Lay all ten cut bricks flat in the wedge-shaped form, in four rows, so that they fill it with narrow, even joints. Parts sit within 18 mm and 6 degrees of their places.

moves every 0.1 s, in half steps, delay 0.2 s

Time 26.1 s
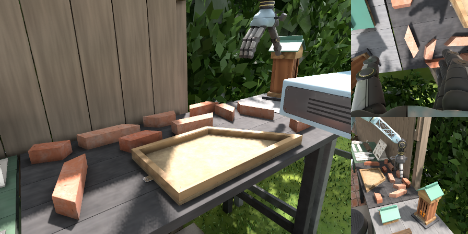C519 R598514514500600501408500462152t500408676i530590678m500590678r470590678e626381421

hold
B499500503
B495500511
B491500522
R499498498 B486500533
B482499543
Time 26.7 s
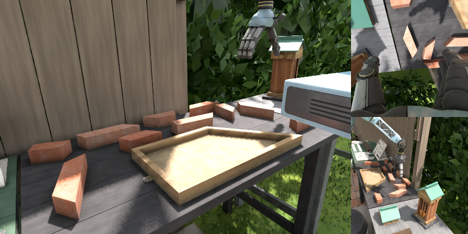C519 R596515513500600500408500460152t500408676i530590678m500590678r470590678e625381420

R499500498 B478499552
B474499559
R498500500 B472498565
B470498571
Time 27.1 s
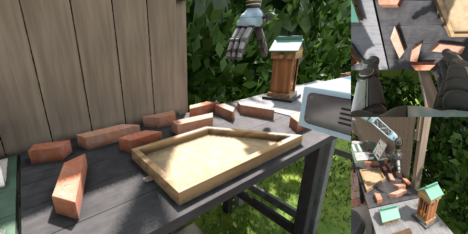C519 R577515499500600500415500448152t500408676i530590678m500590678r470590678e620381413

B468498572
B468498573
R502498499 B468498575
B469498573
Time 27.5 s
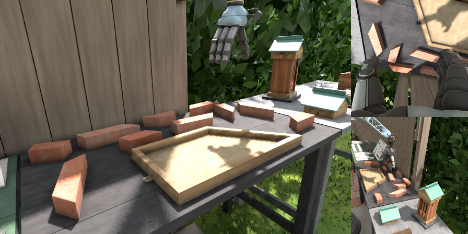C519 R554515474500600500428500431152t500408676i530590678m500590678r470590678e614381399

B470498569
B472498563
B475498556
B479499548
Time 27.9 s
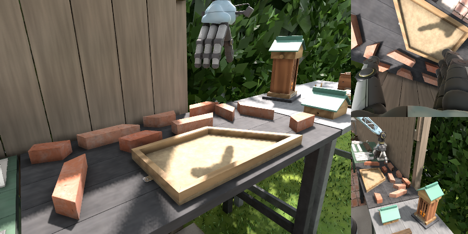C519 R535514443500600500444500417152t500408676i530590678m500590678r470590678e610381383

R501500502 B483499539
B487499530
B492499520
R500500502 B497499509
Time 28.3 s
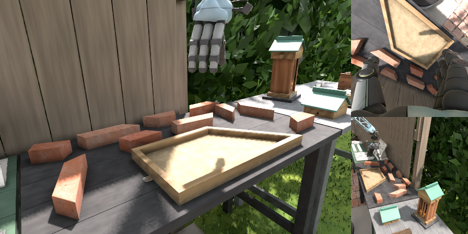C519 R528514422499600500456500410152t500408676i530590678m500590678r470590678e610381371

R501502504 B505499510
B516500523
R496500499 B528500541
R493502496 B536501555
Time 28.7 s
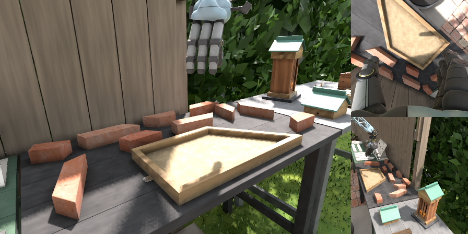C519 R525514418499600500459500409152t500408676i530590678m500590678r470590678e609381369

R497500497 B541502563
B542502565
B540502559
B533502550
